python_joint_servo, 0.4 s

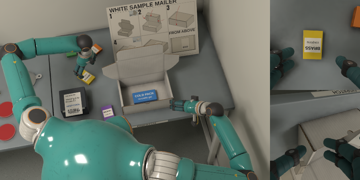R joints 22 64 -22 116 -87 49 86, 426 -180 89, 30 73 -62, -62 64 45, 28, tips 0 -23 145, 12 22 146, -12 22 146. L joints 86 67 -83 104 -98 80 38, 476 276 93, 7 16 -98, 94 -33 2, 69, tips 0 44 145, 12 -42 147, -12 -43 146. Torso joints 477. Base. Camera -427 -372 1659, 47 21 -86, 33 -94 -6
right.servo_j([0.391, 1.116, -0.387, 2.024, -1.526, 0.850, 1.505])
right.gripper.move(0.028)
right.move_thumb(0.000, -0.023, 0.145)
right.move_index(0.012, 0.022, 0.146)
right.move_middle(-0.012, 0.022, 0.146)
left.servo_j([1.494, 1.166, -1.442, 1.811, -1.718, 1.401, 0.662])
left.gripper.move(0.069)
left.move_thumb(0.000, 0.044, 0.145)
left.move_index(0.012, -0.042, 0.147)
left.move_middle(-0.012, -0.043, 0.146)
torso.move(0.477)
base.move(0.000, 0.000, 0.000)

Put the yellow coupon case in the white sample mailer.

right.servo_j([0.392, 1.117, -0.386, 2.026, -1.525, 0.850, 1.506])
left.servo_j([1.461, 1.152, -1.484, 1.789, -1.755, 1.340, 0.670])
left.move_index(0.012, -0.043, 0.147)
left.move_middle(-0.012, -0.043, 0.147)
